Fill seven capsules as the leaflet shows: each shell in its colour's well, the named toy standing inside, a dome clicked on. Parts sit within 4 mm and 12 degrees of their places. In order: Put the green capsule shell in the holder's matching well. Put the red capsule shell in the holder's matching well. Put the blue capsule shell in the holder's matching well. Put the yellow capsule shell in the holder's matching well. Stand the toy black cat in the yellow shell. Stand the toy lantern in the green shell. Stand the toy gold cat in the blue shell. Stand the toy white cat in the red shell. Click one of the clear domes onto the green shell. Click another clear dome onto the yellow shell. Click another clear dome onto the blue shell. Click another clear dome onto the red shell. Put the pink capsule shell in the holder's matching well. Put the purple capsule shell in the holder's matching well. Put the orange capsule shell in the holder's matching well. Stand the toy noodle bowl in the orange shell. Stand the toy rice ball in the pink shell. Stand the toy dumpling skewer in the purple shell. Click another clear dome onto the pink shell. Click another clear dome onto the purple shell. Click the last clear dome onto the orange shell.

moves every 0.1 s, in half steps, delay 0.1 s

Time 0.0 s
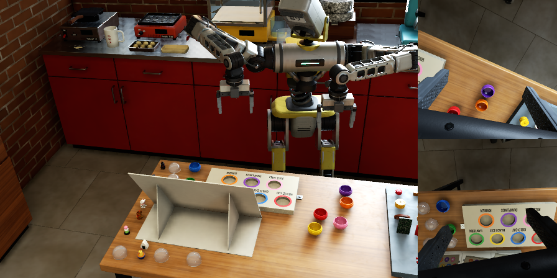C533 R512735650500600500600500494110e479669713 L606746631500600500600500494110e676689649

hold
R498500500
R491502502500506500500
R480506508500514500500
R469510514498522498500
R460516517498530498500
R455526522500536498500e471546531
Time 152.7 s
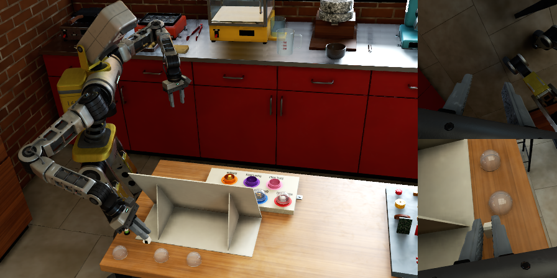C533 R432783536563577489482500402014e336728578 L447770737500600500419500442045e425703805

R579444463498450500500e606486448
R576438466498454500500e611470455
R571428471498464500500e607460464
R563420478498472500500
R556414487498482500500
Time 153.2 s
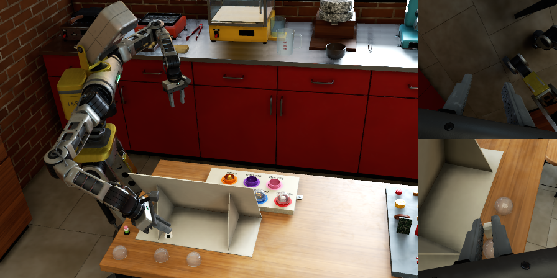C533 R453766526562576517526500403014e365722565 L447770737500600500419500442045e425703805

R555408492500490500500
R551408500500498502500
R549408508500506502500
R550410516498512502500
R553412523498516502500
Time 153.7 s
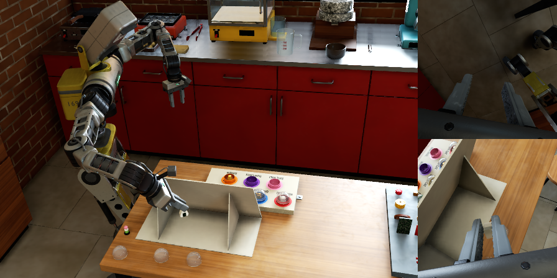C533 R468741525560577521533500406014e384711563 L447770737500600500419500442045e425703805

R559420532500520502500
R565428541500524502500
R570444550500528502500e529466508
R574462557500528502500
R575482564500528502500
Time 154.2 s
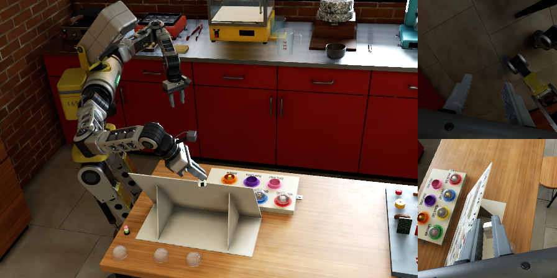C533 R484721535561579509514500401014e393703565 L447770737500600500419500442045e425703805

R574504568499528504500
R572524569501526504500
R568540568501522504500
R561554565501516504500
R557562562501512504500
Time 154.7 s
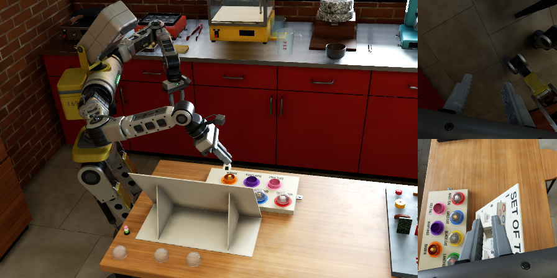C533 R504723553558581493489499401014e404697569 L447770737500600500419500442045e425703805

R551568561501510504500
R549572563501508504500
R549572561502506502500
R549572561500506500500e549504530
R547572562e549508532
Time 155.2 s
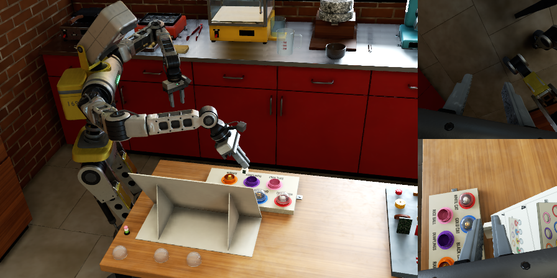C533 R519742570554583489480500402014e417698575 L447770737500600500419500442045e425703805

R546570564500504498500e550514536
R546570564501504496500e551516541
R548568567499502494500e552520545
R550564567497502493500e550530549
R550564567497502493500e552536555
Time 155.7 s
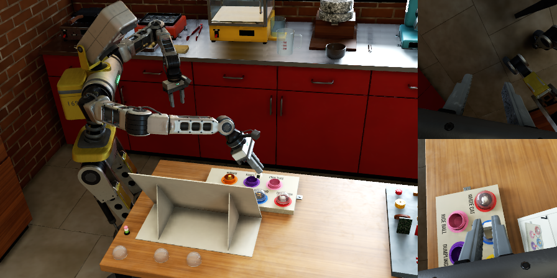C533 R532761588556582487477500403014e431702586 L447770737500600500419500442045e425703805

R550562569498502491500e547534560
R548560567498502491500e546538566
R542548557498502491500e539534561
R530534543499502494500
R516518523
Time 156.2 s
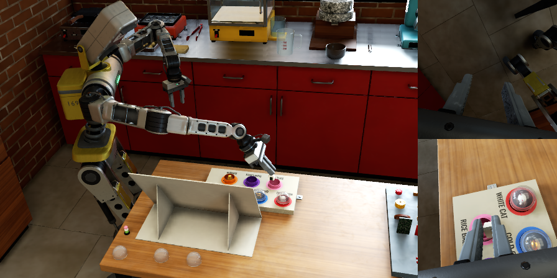C533 R545778605561578484475499403014e444712603 L447770737500600500419500442045e425703805

R505506507500500498500
hold
hold
R500516498
R501532496
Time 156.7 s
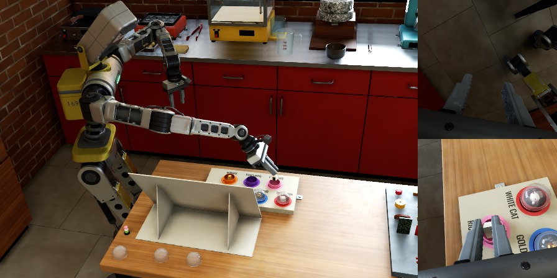C533 R547780608562577484474500403014e446714606 L447770737500600500419500442045e425703805

R501538496
R500532498
R500526500
R500518500
hold
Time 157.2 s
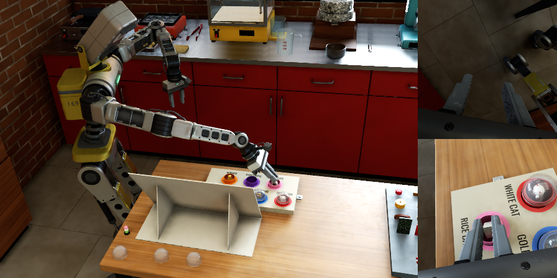C533 R547789608562577483474500403014e447720609 L447770737500600500419500442045e425703805

R500504500500500500511
hold
hold
hold
R500496500
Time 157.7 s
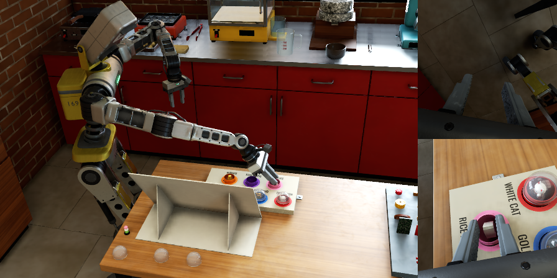C533 R547790607562577483474500403025e447721609 L447770737500600500419500442045e425703805

R500478500
R497458495500500502503
R482442476501494506500
R465434452504488511504
R450434435503484515500
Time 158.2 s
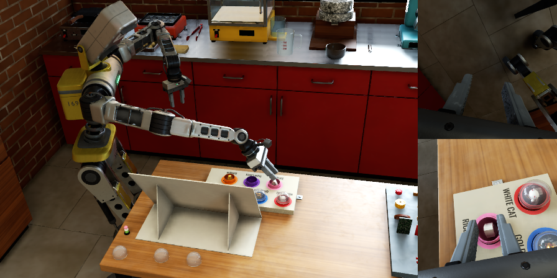C533 R546782606561578485476499403028e445715604 L447770737500600500419500442045e425703805

R445440430503480515503
R443442428501480515500
R443440428502480513500
R445436430502480509500
R444432432501482506500
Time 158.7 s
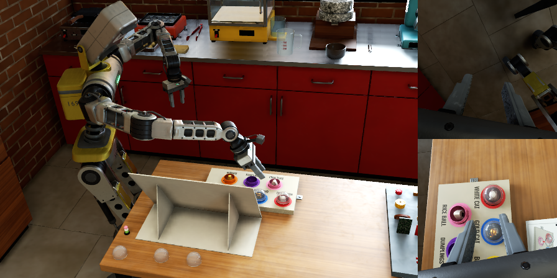C533 R531765587552585496493500400035e432706586 L447770737500600500419500442045e425703805

R445428436499482504500
R447426439500482502500
R447428441500482498500
R444428442501482496500
R442430442501480494500
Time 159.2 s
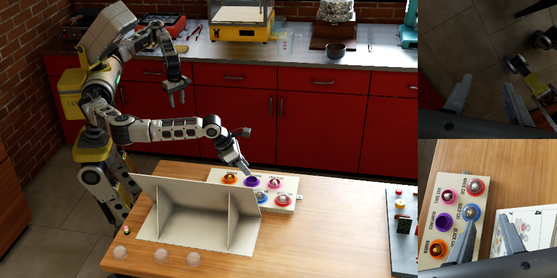C533 R516745570551586505510500401035e417702574 L447770737500600500419500442045e425703805

R440432441501478494500
R434440440502476492500
R428448443502474492500
R422458442504472493500
R418468441504470491500
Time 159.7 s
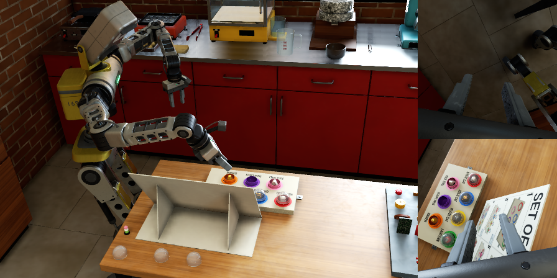C533 R499728554554582518531500405035e403702568 L447770737500600500419500442045e425703805

R411486444504468491500
R408500447505466493500
R408518451505468493500
R409532457505470493500
R411550466505476495500
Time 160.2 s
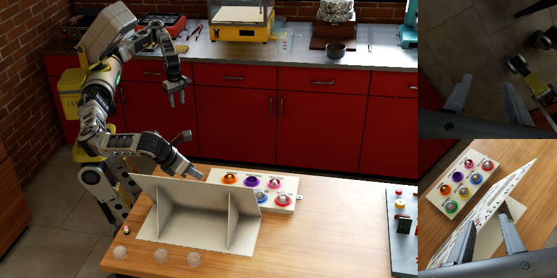C533 R474725539553576537558500418035e395705565 L447770737500600500419500442045e425703805

R416562473505480495500
R422574483505484497500
R427580490503488496500
R431584499502492498500
R433586507502494498500e431534501 Le502500500
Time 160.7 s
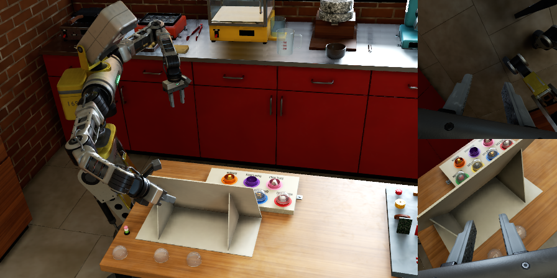C533 R452742533549572550571500430035e382712563 L447770737500600500419500442045e425703805

R433586517
R434584526500498502500
R430580533497500504500
R431572541495500503500
R427566549495498505500e414526532
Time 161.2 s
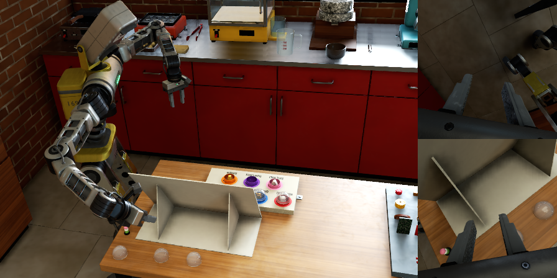C533 R431768540547572551573500432035e356722567 L447770737500600500419500442045e425703805

R428558553493498507500e417522537
R430548557493500507500e419514541
R431538560492500509500e424502542
R443526552493498507500e439500539
R457516541495498505500
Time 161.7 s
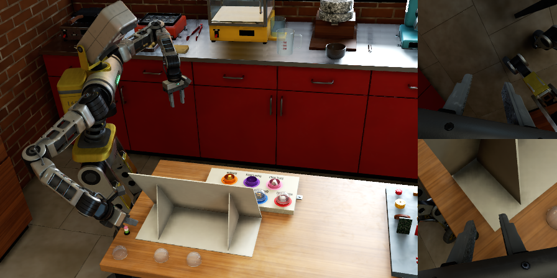C533 R414781554543578546574500432035e338725576 L447770737500600500419500442045e425703805

R477510524
R493504507
hold
hold
R500516500
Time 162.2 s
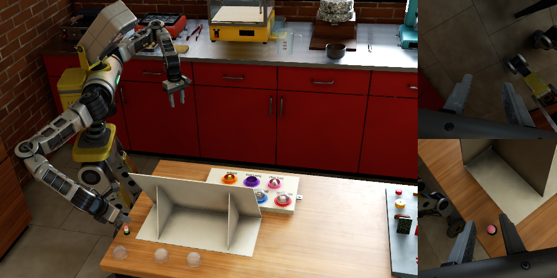C533 R408783559540580545574500433035e332724580 L447770737500600500419500442045e425703805

R502534502
R502540502
R500536500
R500526500
R500516500
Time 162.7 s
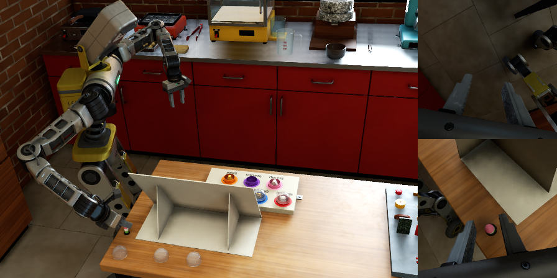C533 R408791560540580545574500433035e334726580 L447770737500600500419500442045e425703805

R500508500
hold
hold
R500500500500500502496
hold
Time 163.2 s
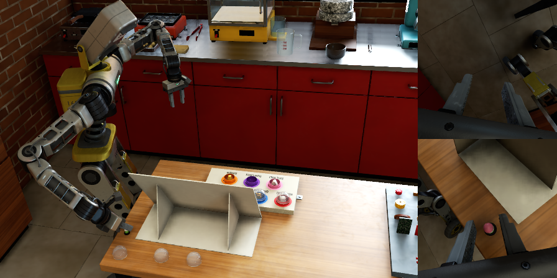C533 R408793560540580545574500433035e334727580 L447770737500600500419500442045e425703805

hold
hold
R500500500500500500478
hold
hold
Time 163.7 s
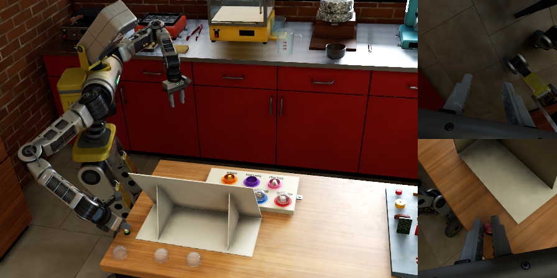C533 R408793560540580545574501433013e334727579 L447770737500600500419500442045e425703805

hold
hold
R500502500500500500490
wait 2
R500490500
R500472500
R511458486503498496500e505496495
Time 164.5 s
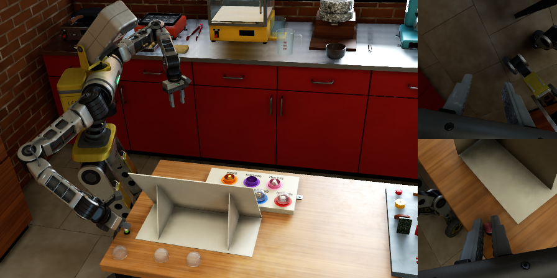C533 R408790559540580545574501433013e334726579 L447770737500600500419500442045e425703805

R528454461508496491500e533506478
R547456440514494489500e565506460
R559460430517492487500e594502447
R565456431513490488500
R565444439508490491500
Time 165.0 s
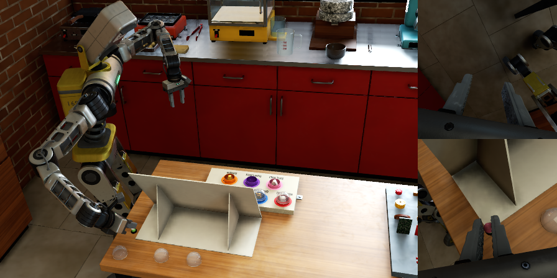C533 R419779546544571555578501437013e347726572 L447770737500600500419500442045e425703805

R563432451505492497500
R560422465500492500500
R555414478498494502500
R551412488495494503500
R548410495493494505500
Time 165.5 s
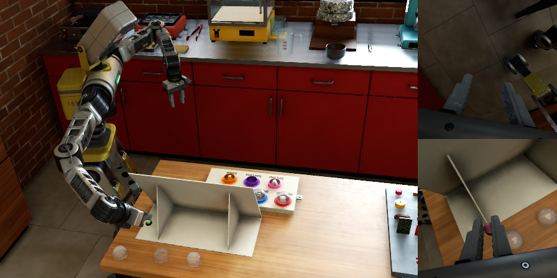C533 R435758535541569560582500443013e372718563 L447770737500600500419500442045e425703805

R549408501491494506500
R549408510488494508500
R550410516488496508500
R551414522488496508500
R553420529486496507500
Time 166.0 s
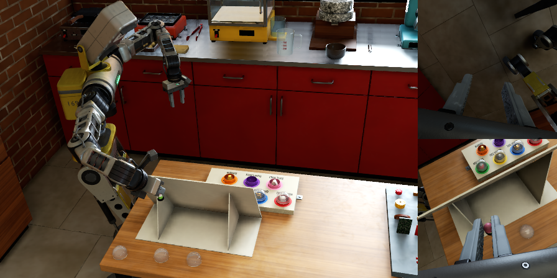C533 R448733537533577554585500448013e387709563 L447770737500600500419500442045e425703805

R560430538486498507500e542456512
R566444548486500507500
R572468557488500508500
R575498566491498506500
R577520566493496503500
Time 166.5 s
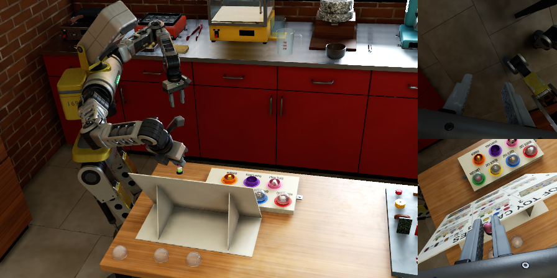C533 R466719550526586545586501449013e399699567 L447770737500600500419500442045e425703805

R573536563496496501500
R572550561498496502500
R568558558
R566564558500496498500
R564566556
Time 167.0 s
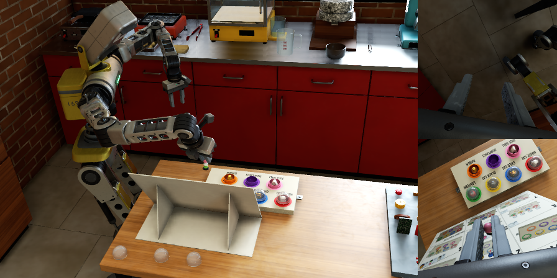C533 R486731567522588543588501452013e408699570 L447770737500600500419500442045e425703805

R562568557502500498500
R558568558505502497500
R556568558
R555568560503506496500
R555568564505508497500e535518521
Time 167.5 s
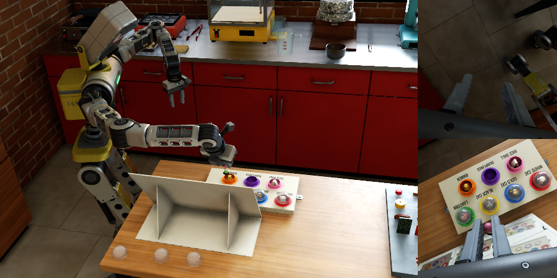C533 R502750583524586545588500452013e418704575 L447770737500600500419500442045e425703805

R552568565505510495500
R552566565505512495500
R550566567507514495500
R548564569507516495500
R547564572505516495500
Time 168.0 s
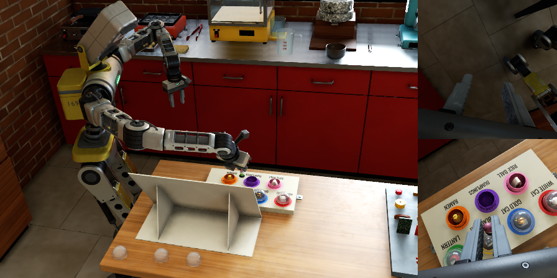C533 R516768601532583546582500443013e427711581 L447770737500600500419500442045e425703805

R542556565505516495500
R533544551505516495500
R518526532503510496500
R507512514500504498500
R502502502
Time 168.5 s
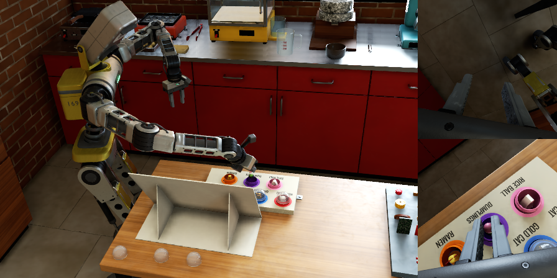C533 R525780615540580545575500433013e433717587 L447770737500600500419500442045e425703805

hold
hold
hold
R500516500
R502534500
R502540500
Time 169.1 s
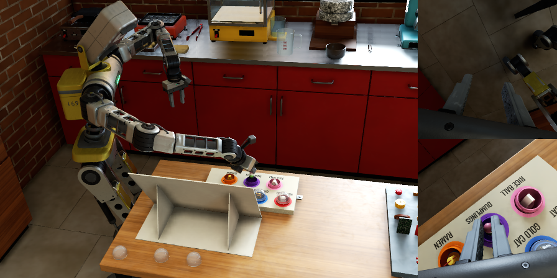C533 R525782615540580545574500433013e433718588 L447770737500600500419500442045e425703805

R500534500
R500524500
R500518500
hold
R500502500500500502511
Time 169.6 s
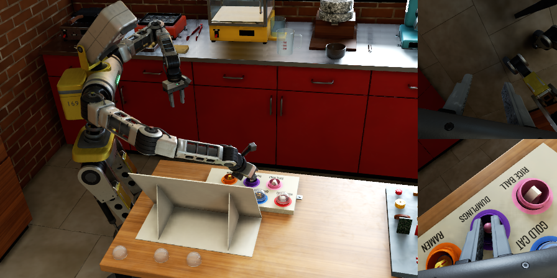C533 R525790615540580545574500433013e435723590 L447770737500600500419500442045e425703805

hold
R500500500500500500500
hold
R500498500
R500482500
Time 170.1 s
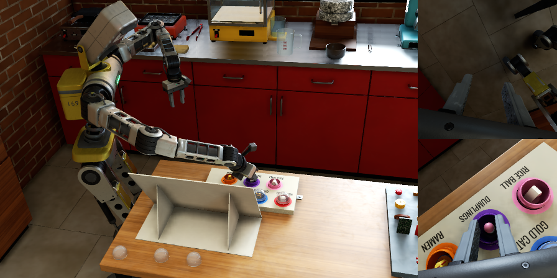C533 R525790615540580545574500433024e435723590 L447770737500600500419500442045e425703805

R499460496500500500513
R492438478498498502500
R484426458495496505532e486452479
R477424438495498507500
R473428429495498507512
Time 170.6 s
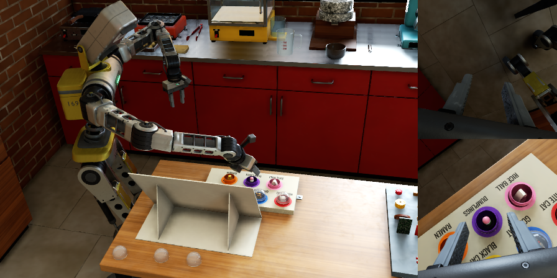C533 R523775609538582543575500434058e432716586 L447770737500600500419500442045e425703805

R468430426495498505500
R466430426495498503500
R463432428495500503500
R463432429498504502500
R461432431500506500500
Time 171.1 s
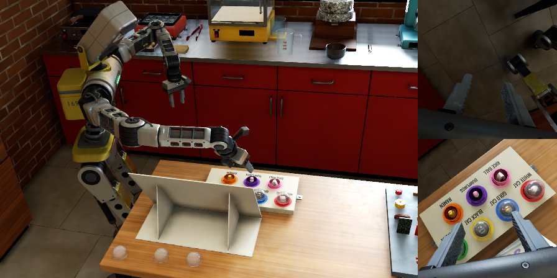C533 R514756589534585540576500434070e425707579 L447770737500600500419500442045e425703805

R457434430502508500500
R454434432502510498500
R452436433503510496500
R448438433505510497500
R448440433505510495500
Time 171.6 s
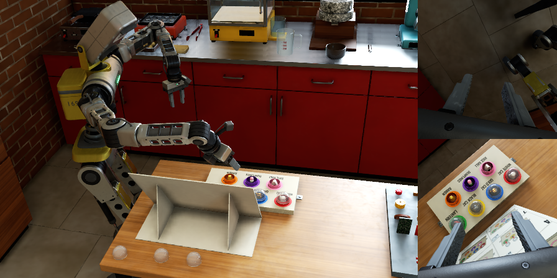C533 R501738570539583538570500428070e413702572 L447770737500600500419500442045e425703805

R445444430505512495500
R443450430505512493500
R439460427505510493500
R437470424505510495500
R434486422505510495500
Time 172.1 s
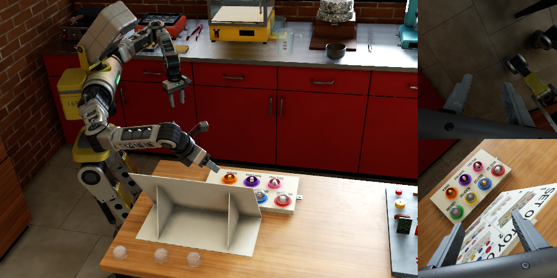C533 R485724551549579538562500421070e401702567 L447770737500600500419500442045e425703805

R434502424505508495500
R435524428503506496500
R437544435503506496500
R443566448503508496500
R449582461500508498500
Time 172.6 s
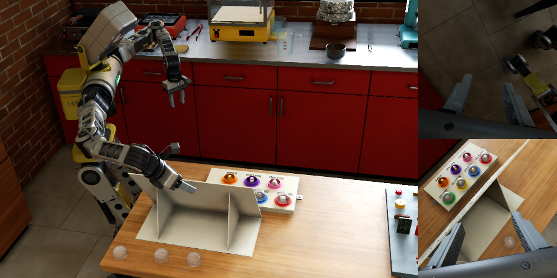C533 R467730531555575537556500417070e393705565 L447770737500600500419500442045e425703805

R456592477500508500500
R462596488500510500500
R465598493500510498500
R466598497500512498500e444530503
R463598501500514500500e444532505
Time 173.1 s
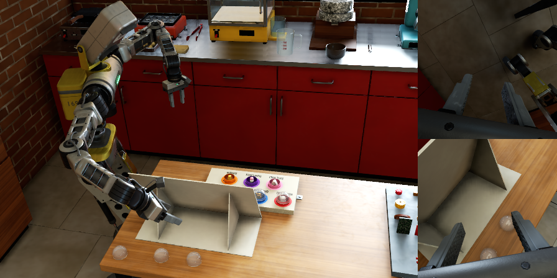C533 R456756527559574532548500412070e378714563 L447770737500600500419500442045e425703805

R462596505500516500500e445532508
R460594504500516500500
R458592504500516500500
R463574503500514502500
R471550502500512502500
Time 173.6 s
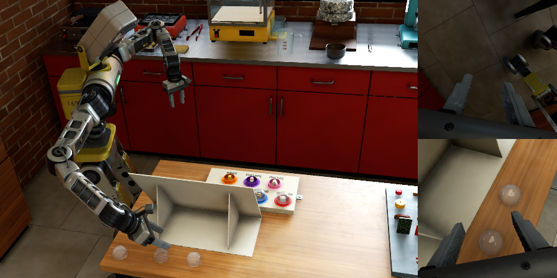C533 R445782528563574524535500406070e364721565 L447770737500600500419500442045e425703805

R485524501
R494508499500502500500
hold
hold
R500518500
R500538500
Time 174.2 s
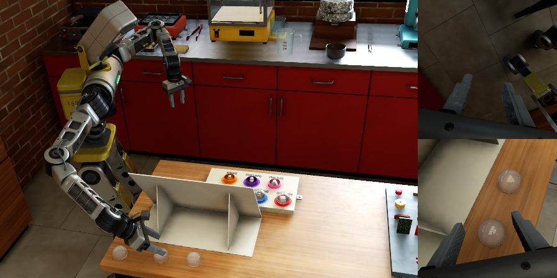C533 R442786528563574521531500405070e360723566 L447770737500600500419500442045e425703805

R502544500
R500540500500500500496e515518499
R500530500
R500520500
hold
